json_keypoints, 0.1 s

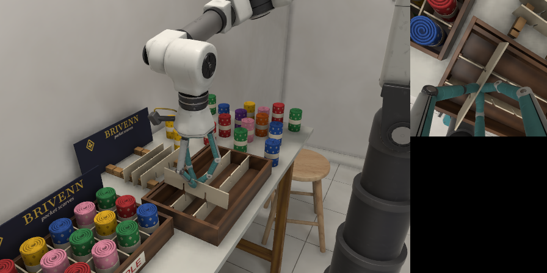R 380 133 92, 7 -6 -100, -1 -100 6, 0, tips 0 -5 198, 4 4 198, -3 4 198. Base. Camera 28 640 531, 48 -75 -46, -85 -53 -2
{"arm": {"points": [372.2, 139.8, 211.8, 380.2, 142.5, 91.7, 379.9, 122.6, 92.9], "thumb": [0.0, -4.9, 197.8], "index": [4.0, 4.4, 197.9], "middle": [-2.6, 4.4, 198.5]}, "base": [0.0, 0.0, 0.000]}

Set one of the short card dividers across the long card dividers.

{"arm": {"points": [369.2, 139.9, 204.6, 377.7, 175.2, 82.6, 376.5, 90.3, 87.6], "thumb": [0.0, 30.6, 179.1], "index": [-36.7, -20.9, 170.1], "middle": [38.1, -22.2, 169.5]}, "base": [0.0, 0.1, 0.000]}
